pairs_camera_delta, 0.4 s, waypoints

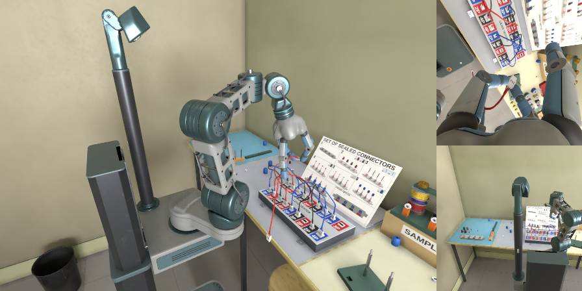R 271 39 805, 39 83 40, 67 4 -74, 10, tips 0 -13 156, 99 0 155, 0 16 157, -98 0 156. Base. Camera 731, -5 -91 -40

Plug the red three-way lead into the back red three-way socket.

position x=+60 y=+28 z=-76 rotation rx=+2.7 ry=+13.7 rz=+11.5 grip=-10 thumb thumb_x=+0 thumb_y=+20 thumb_z=-13 index index_x=-1 index_y=+0 index_z=+0 middle middle_x=+0 middle_y=-32 middle_z=-23 ring ring_x=+0 ring_y=+0 ring_z=+0 | base forward=+0 left=+0 turn_left=+0.0
